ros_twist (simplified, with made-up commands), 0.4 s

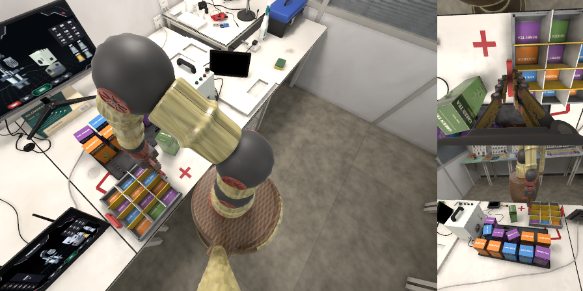R 420 53 129, 1 0 -100, 10 99 0, 11. Base. Camera 9 139 955, 23 -38 -89, -85 -53 0

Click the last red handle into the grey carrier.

twist: {linear: {x: -0.006, y: 0.003, z: -0.023}, angular: {x: 0.00, y: 0.00, z: 0.00}}
gripper: {position: 0.000}
cmd_vel: {linear: {x: 0.000, y: 0.000}, angular: {z: 0.000}}
